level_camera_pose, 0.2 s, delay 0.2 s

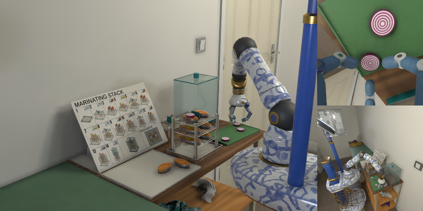R 395 673 1823, 0 100 -1, -98 0 20, 44, tips 0 -30 132, 26 15 132, -26 15 132. Base. Camera 704, 0 30 95, 100 1 0
R599668706500600499402500520044t500500500i500500500m500500500 B500500500

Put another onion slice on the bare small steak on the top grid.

R599673705500600499402500520044t500501500m501500500
